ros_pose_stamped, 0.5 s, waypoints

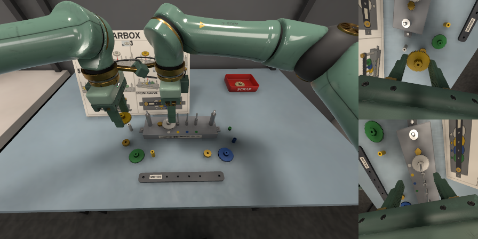R 514 -30 115, 0 0 -100, 99 -11 0, 64. L 502 118 123, -1 1 -100, -99 12 1, 46. Base. Head -8 49. Camera 215 -9 413, 65 -9 -75, -14 -99 0
right_pose: {position: {x: 0.5137, y: -0.0298, z: 0.1150}, orientation: {x: 0.746, y: 0.666, z: 0.000, w: 0.000}}
right_gripper: {position: 0.0638}
left_pose: {position: {x: 0.5023, y: 0.1183, z: 0.1226}, orientation: {x: 0.665, y: -0.747, z: -0.005, w: 0.001}}
left_gripper: {position: 0.0459}
base: {forward: 0.0000, left: 0.0000, turn_left: 0.000}
head: {pan: -0.139, tilt: 0.854}

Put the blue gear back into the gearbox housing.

right_pose: {position: {x: 0.4134, y: -0.1695, z: 0.1103}, orientation: {x: 0.749, y: 0.662, z: -0.001, w: -0.003}}
left_pose: {position: {x: 0.5208, y: -0.0451, z: 0.1139}, orientation: {x: 0.662, y: -0.749, z: -0.001, w: 0.000}}
left_gripper: {position: 0.0360}
base: {forward: 0.0000, left: -0.0001, turn_left: 0.000}
